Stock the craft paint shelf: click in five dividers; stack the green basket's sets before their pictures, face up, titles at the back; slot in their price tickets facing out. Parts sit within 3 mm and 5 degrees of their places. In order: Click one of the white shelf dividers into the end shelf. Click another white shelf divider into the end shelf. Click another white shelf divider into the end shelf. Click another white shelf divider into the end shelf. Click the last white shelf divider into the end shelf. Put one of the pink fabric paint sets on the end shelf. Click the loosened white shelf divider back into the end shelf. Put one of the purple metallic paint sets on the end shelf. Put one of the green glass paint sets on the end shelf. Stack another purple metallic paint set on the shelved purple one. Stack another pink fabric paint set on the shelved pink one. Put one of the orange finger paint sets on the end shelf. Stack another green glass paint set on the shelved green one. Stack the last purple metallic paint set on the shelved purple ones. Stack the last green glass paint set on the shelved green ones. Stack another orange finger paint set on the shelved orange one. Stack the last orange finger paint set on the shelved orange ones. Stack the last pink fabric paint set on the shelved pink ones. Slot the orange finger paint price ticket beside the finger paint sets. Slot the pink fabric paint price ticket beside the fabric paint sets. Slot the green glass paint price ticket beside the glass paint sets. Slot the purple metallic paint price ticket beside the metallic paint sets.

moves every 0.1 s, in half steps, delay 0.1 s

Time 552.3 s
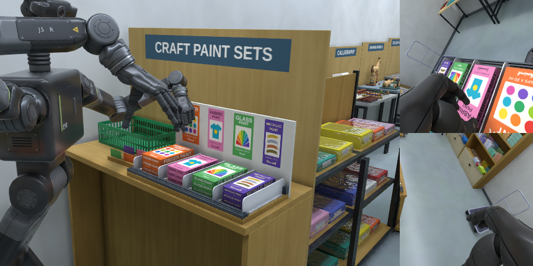C514 R472549462500600500600500497096t515488623i521606624m504606625r487607622l472604602e380505422 L481600649512599501480501598015t515474624i515433625m506456574r490460566l478461560e406584673

L497496495502500500500 B486479548
B483473559
B481469566
L499496496 B481468569
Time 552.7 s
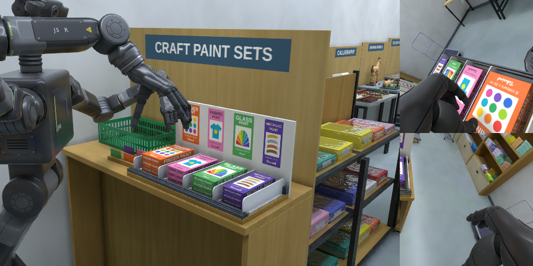C514 R476549467500600500600500510096t515488623i521606624m504606625r487607622l472604602e390505415 L462600653511599503467501595015t515474624i515433625m506456574r490460566l478461560e384584667

B481469568
B483472561
B486477550
B490484536
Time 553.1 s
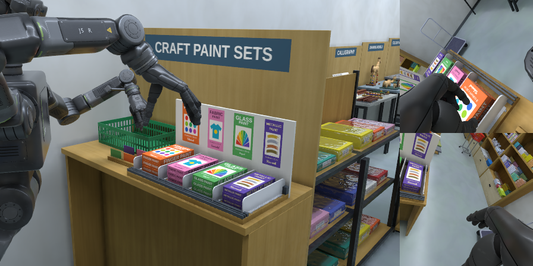C514 R482549474500600500596500529096t515488623i521606624m504606625r487607622l472604602e408504407 L431599654510599506449500586015t515474624i515433625m506456574r490460566l478461560e352584652

B494492520
hold
hold
hold
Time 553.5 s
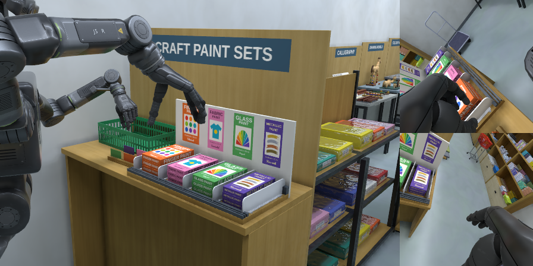C514 R484549477500600500593500536096t515488623i521606624m504606625r487607622l472604602e415504405 L420599652510599506443500582015t515474624i515433625m506456574r490460566l478461560e342584646

hold
hold
hold
L502504502500506500500
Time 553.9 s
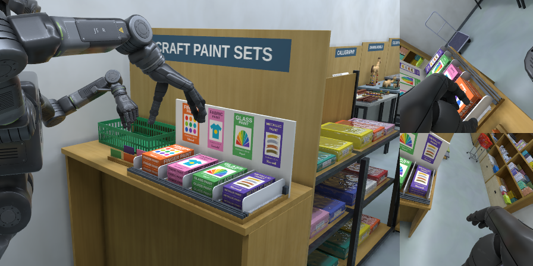C514 R484549478500600500593500536096t515488623i521606624m504606625r487607622l472604602e415504405 L420600654510599506443501582015t515474624i515433625m506456574r490460566l478461560e342584646

L505514509500514502500
L508532517499528504500e525486507
L513548526501540506500e537476511
L517568537503554508500e557470512
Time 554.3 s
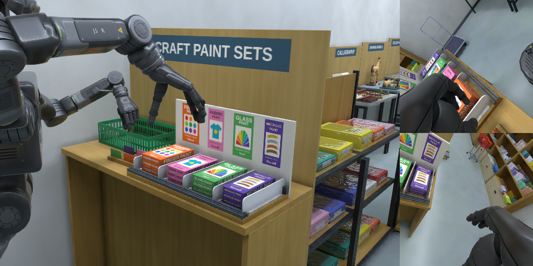C514 R484549477500600500593500536096t515488623i521606624m504606625r487607622l472604602e415504405 L421602655509599505452500588015t515474624i515433625m506456574r490460566l478461560e345583647

L521582539505564509500e578474507
L519586539505568507500e585474501
L510580534507570507500e585478497
L493560525507566507500e559476498
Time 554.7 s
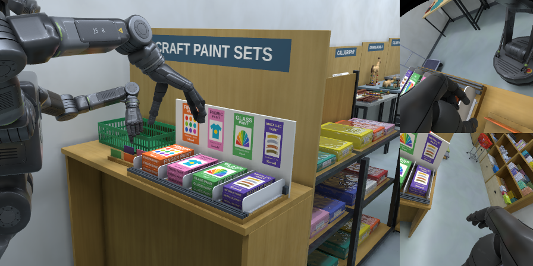C514 R484549478500600500593500536096t515488623i521606624m504606625r487607622l472604602e415504405 L424618662505600504491496599015t515474624i515433625m506456574r490460566l478461560e358578648

L479540517507560507500e532474500
L470522512505548505500e506480503
L471512506504538503500e495484505
L480510501504522501500e489494505
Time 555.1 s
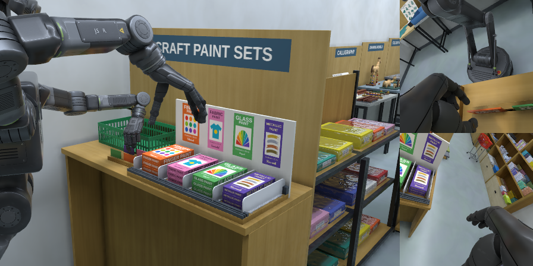C514 R484549478500600500593500536096t515488623i521606624m504606625r487607622l472604602e415504405 L422627667503600506531493595015t515474624i515432625m506456574r490460566l478461560e367573648

L490508499502510500500e494494503
L496506497
hold
hold
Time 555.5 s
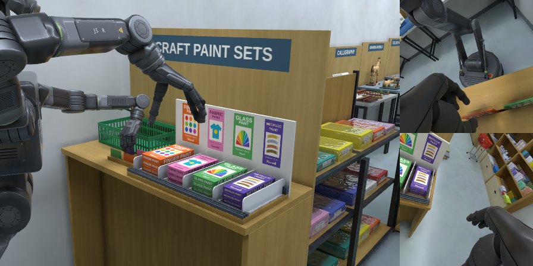C514 R484549478500600500593500536096t515488623i521606624m504606625r487607622l472604602e415504405 L419629667503600507541492591015t515474624i515432625m506456574r490460566l478461560e365572649

L500512500508484497500t500498500i500503500
L500524500515472496500t500496500i500505500
L498530500511478495500
L500528500505490497500t500496500i500505500
